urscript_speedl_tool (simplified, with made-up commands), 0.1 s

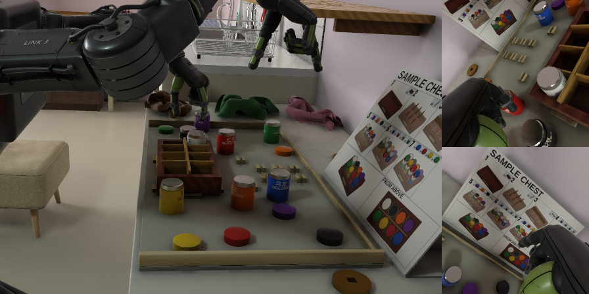R 124 136 872, 0 100 0, 99 0 13, 72, tips 15 -12 123, 15 105 124, 6 43 75, -10 40 66, -21 39 60. L -59 326 1200, 0 100 0, -92 0 39, 37, tips 15 -11 124, 15 -83 126, 6 -44 74, -10 -40 66, -22 -39 60. Base. Camera 1208, 2 32 95, 100 -6 0

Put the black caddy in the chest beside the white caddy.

right: speedl(in_tool([0.000, 0.000, 0.000, 0.00, 0.00, 0.00]), a=5)
right: rq_move(64)
right: set_thumb([0.000, 0.000, 0.000])
right: set_index([0.000, 0.000, 0.000])
right: set_middle([0.000, 0.000, 0.000])
right: set_ring([0.000, 0.000, 0.000])
right: set_little([0.000, 0.000, 0.000])
left: speedl(in_tool([0.005, -0.001, 0.099, -0.04, -0.03, 0.00]), a=5)
left: rq_move(157)
left: set_thumb([0.000, 0.000, 0.000])
left: set_index([0.000, 0.000, 0.000])
left: set_middle([0.000, 0.000, 0.000])
left: set_ring([0.000, 0.000, 0.000])
left: set_little([0.000, 0.000, 0.000])
set_base([0.000, 0.000, 0.00])
